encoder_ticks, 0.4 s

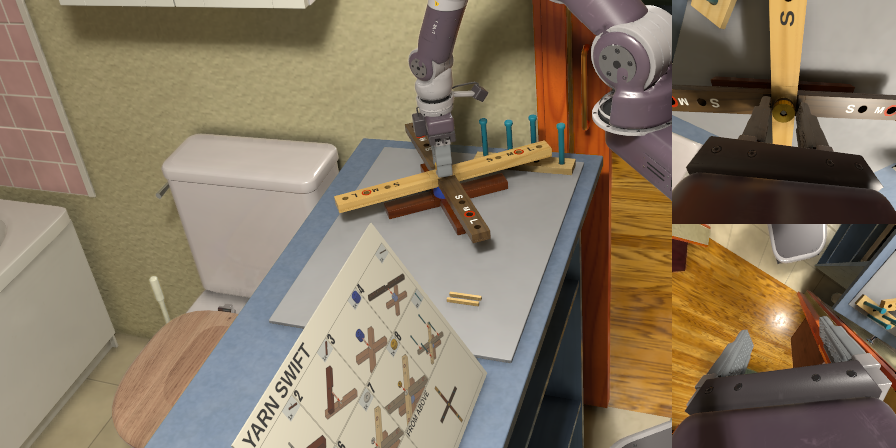R joints -9 -3 20 126 0 37 10, 318 -145 311, 0 0 -100, 0 100 0, 94. L joints 28 44 30 82 0 24 50, 426 383 95, 0 0 -100, -98 22 0, 38. Torso joints 866. Base. Camera -1062 898 1078, 81 -15 -57, -29 -94 -16
1940,2008,2279,3482,2047,2472,2157,94,2366,2548,2393,2982,2047,2317,2614,38,866,0,0,2048

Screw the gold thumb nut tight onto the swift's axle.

1940,2008,2279,3482,2047,2472,2157,94,2366,2548,2393,2978,2050,2323,3186,38,866,0,0,2048
